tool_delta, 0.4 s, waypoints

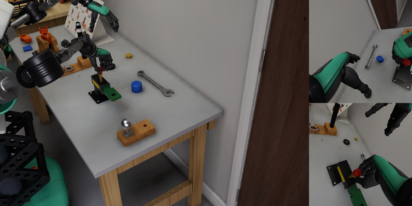R -280 765 1269, 5 100 2, 37 -4 93, 13, tips 15 33 124, 20 67 126, 4 55 123, -12 56 122, -27 58 109. L -268 644 1430, 0 100 0, -100 0 4, 96, tips 15 12 123, 21 -106 124, 4 -106 125, -13 -107 122, -28 -104 102. Base. Camera 946, -3 61 79, 100 4 0

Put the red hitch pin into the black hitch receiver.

R501499523500500500487t502507498i500488497m500503501r500500500l500500500 L500500500
